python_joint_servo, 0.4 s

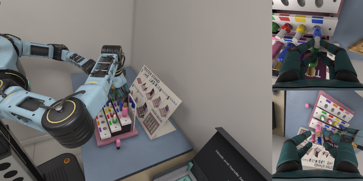R joints 113 67 -100 115 98 -90 -54, 453 -271 311, 15 3 -99, -20 98 0, 30, tips 18 -23 131, 19 23 131, -19 23 131, -19 -23 131. L joints 69 10 -81 92 49 -78 -21, 495 -90 163, 38 -23 -90, 24 96 -15, 9, tips 18 11 131, 19 -14 131, -19 -7 130, -19 4 130. Torso joints 812. Base. Camera 168 -742 767, 50 61 -61, 80 -59 7
right.servo_j([1.972, 1.176, -1.738, 2.003, 1.704, -1.570, -0.948])
right.gripper.move(0.030)
right.move_thumb(0.018, -0.023, 0.131)
right.move_index(0.019, 0.023, 0.131)
right.move_middle(-0.019, 0.023, 0.131)
right.move_ring(-0.019, -0.023, 0.131)
left.servo_j([1.197, 0.175, -1.418, 1.609, 0.856, -1.357, -0.371])
left.gripper.move(0.009)
left.move_thumb(0.018, 0.011, 0.131)
left.move_index(0.019, -0.014, 0.131)
left.move_middle(-0.019, -0.007, 0.130)
left.move_ring(-0.019, 0.004, 0.130)
torso.move(0.812)
base.move(0.000, 0.000, 0.000)

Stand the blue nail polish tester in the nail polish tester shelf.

right.servo_j([1.972, 1.175, -1.738, 2.003, 1.704, -1.571, -0.947])
left.servo_j([1.208, 0.113, -1.455, 1.558, 0.827, -1.398, -0.355])
left.gripper.move(0.000)
left.move_thumb(0.018, 0.000, 0.126)
left.move_index(0.019, 0.004, 0.123)
left.move_middle(-0.019, 0.009, 0.122)
left.move_ring(-0.019, -0.012, 0.121)
